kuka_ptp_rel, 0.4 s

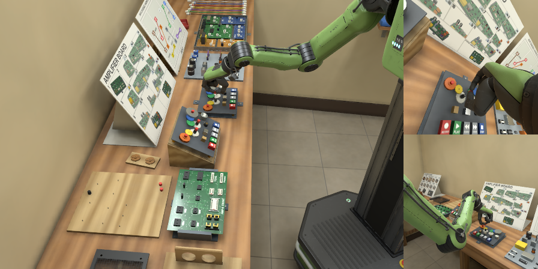R joints 14 32 97 -91 40, 504 -434 65, -13 -12 -98, 70 -71 0, 0, tips 18 35 106, 19 55 108, 7 44 68, -10 42 60. Torso joints 714. Base. Camera 990 703 894, -27 -72 -64, -93 37 -2

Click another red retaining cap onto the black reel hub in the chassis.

PTP_REL {A1 -0.70, A2 0.03, A3 -0.19, A4 0.80, A5 0.38}
